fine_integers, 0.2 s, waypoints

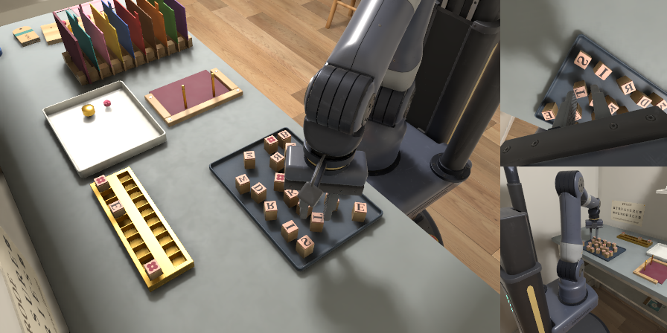R 388 158 851, 0 -1 -100, 76 -66 1, 26. Base. Camera 706 423 1390, -39 -55 -74, -82 58 0
38758,15767,85106,28521,13008,30,2609,0,0,0

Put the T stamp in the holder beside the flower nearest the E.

38289,15897,85171,28621,12867,-68,2609,4,0,1
